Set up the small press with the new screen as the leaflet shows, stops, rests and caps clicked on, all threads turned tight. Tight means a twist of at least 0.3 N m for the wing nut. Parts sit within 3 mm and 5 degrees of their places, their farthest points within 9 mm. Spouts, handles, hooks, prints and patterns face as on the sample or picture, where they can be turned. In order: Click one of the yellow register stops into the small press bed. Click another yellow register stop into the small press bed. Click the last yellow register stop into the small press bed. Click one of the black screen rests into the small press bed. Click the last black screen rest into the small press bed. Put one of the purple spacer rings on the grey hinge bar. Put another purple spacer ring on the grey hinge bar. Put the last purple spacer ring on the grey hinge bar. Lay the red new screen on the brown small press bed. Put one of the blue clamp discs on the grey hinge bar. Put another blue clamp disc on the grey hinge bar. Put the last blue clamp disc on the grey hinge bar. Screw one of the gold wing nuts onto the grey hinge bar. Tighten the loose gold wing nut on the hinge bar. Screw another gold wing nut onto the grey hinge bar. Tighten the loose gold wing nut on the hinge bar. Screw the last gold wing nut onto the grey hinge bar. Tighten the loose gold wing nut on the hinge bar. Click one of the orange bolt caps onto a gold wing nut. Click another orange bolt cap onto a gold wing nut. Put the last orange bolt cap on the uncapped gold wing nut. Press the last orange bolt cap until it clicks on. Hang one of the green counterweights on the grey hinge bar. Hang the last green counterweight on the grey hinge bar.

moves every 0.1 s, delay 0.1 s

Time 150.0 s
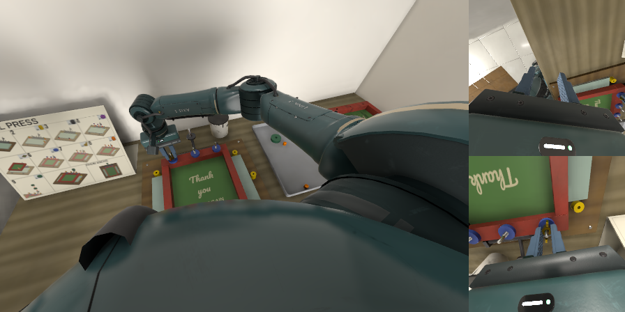C553 R438623336500600500404500472016e512556330 L385586247500600500525500597045e374538173 E469553

R500503500500557501500
R500503500500557501500
R500503500500557501500
R501504500500556501500
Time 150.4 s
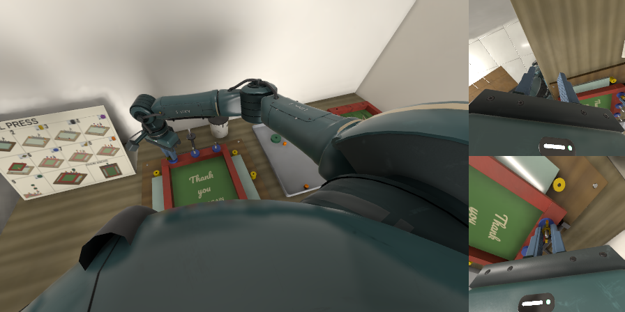C553 R438623336500600500421500561016e513559330 L385586247500600500525500597045e374538173 E469553

R501504500500557501500
R501504500500554500500
R500503500500540500500
R499503499500525500500e500525490
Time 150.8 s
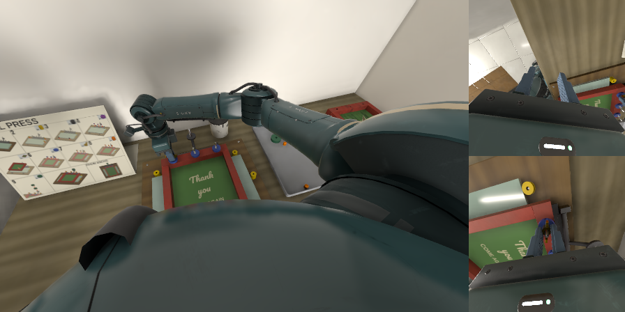C553 R438623335500600500481500598016e513561330 L385586247500600500525500597045e374538173 E469553

R499503499500517500500e497549477
R500504499500516500500e493554468
R500504499500517500500e490545464
R501504499500515500500e490531470
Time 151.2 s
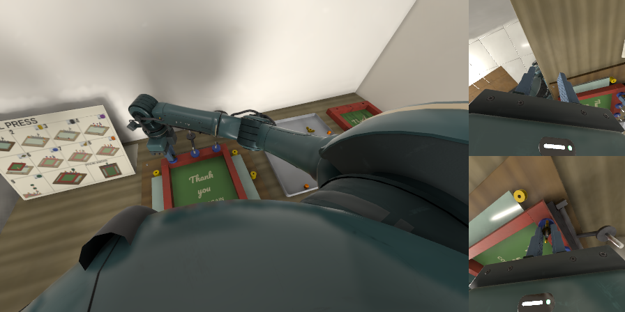C553 R438622335500600500502500600016e512576322 L385586247500600500525500597045e374538173 E469553

R502505499e495516483
hold
hold
hold
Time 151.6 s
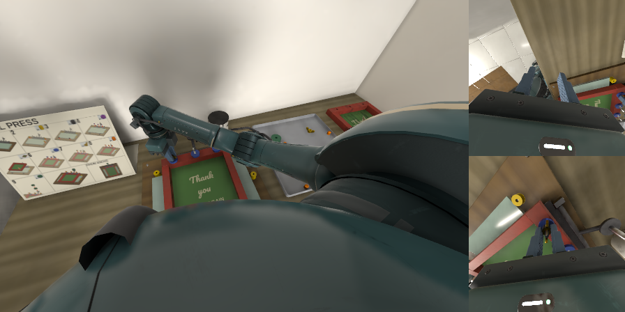C553 R438622336499600500512500599016e509583314 L385586247500600500525500597045e374538173 E469553

R501505499500501499535
hold
hold
hold
hold
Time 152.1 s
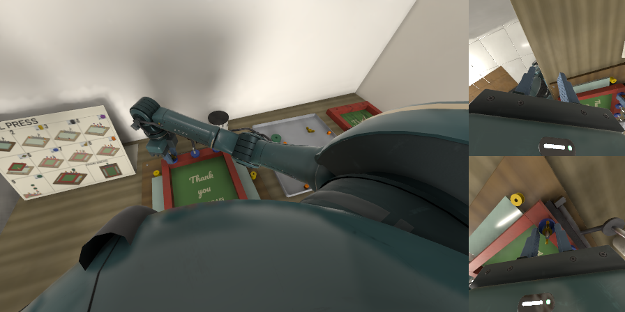C553 R439624335500600500513500599035e509584314 L385586247500600500525500597045e374538173 E469553

hold
hold
hold
R500499500500494500500
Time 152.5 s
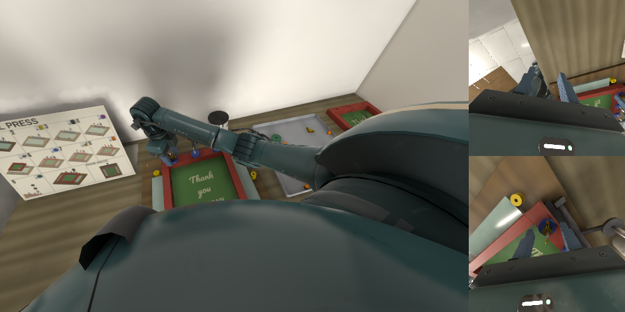C553 R439624335500600500513500599051e509584314 L385586247500600500525500597045e374538173 E469553

R500498500499479500500
R500498501499463500500
R500498501500451500500e506486516
R500499501500445500500
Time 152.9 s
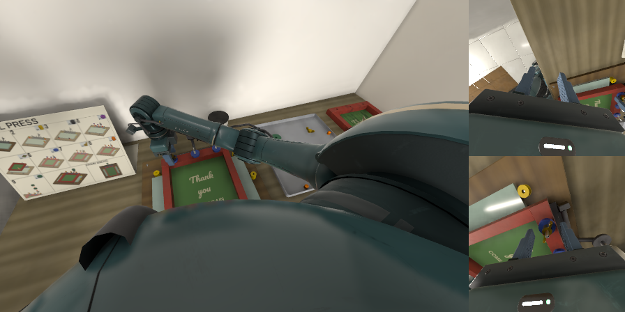C553 R438623335500600500474500597051e510582316 L385586247500600500525500597045e374538173 E469553

R499500500499444500500
R499501500499444499500
R500500500500443500500
R500499500500443500500
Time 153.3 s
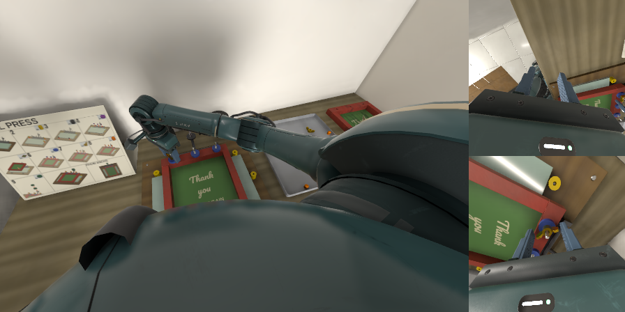C553 R438623335500600500407500536051e512575322 L385586247500600500525500597045e374538173 E469553

R499499500500443500500
R499500500500443500500
R500501500499443499500
R500500500500443499500
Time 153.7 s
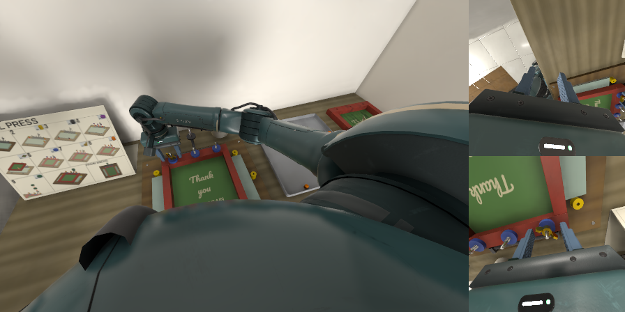C553 R438623335500600500411500454051e513571325 L385586247500600500525500597045e374538173 E469553

R499500499500443500500
R500499499499443500500e501495503
R500499500499443499500
R500500500500443500500
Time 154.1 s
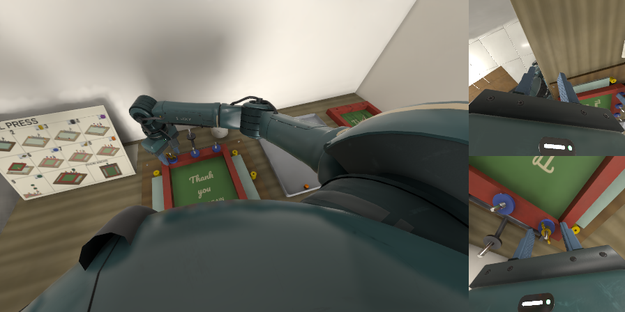C553 R438623335500600500476500403051e513567327 L385586247500600500525500597045e374538173 E469553

R500500500500443500500
R501500500500443500500
R500500500500443500500
R500500499500443499500
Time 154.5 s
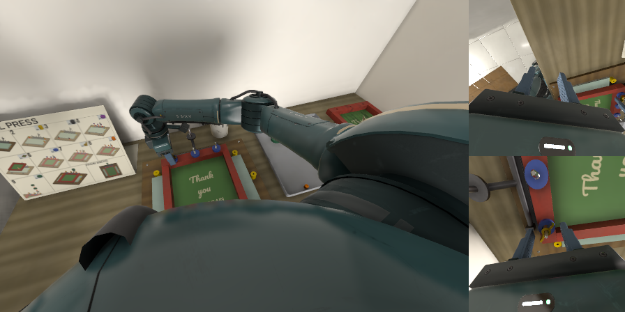C553 R438623335500600500556500417051e514564328 L385586247500600500525500597045e374538173 E469553

R500499500500443499500
R501500500499443499500
R501500500499443499500
R500500501500443500500e500498501
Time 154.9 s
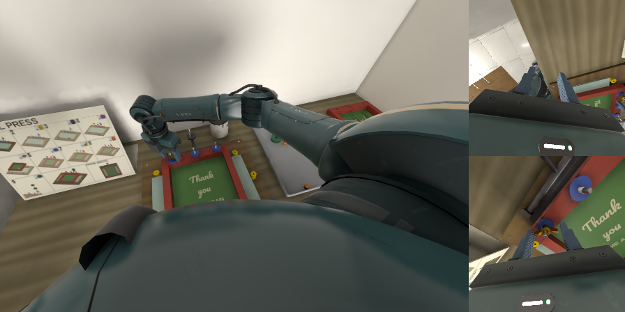C553 R439623335500600500599500488051e513561329 L385586247500600500525500597045e374538173 E469553

R500500500500443500500
R501500500500442499500
R500500501500442499500
R500500501500445500500
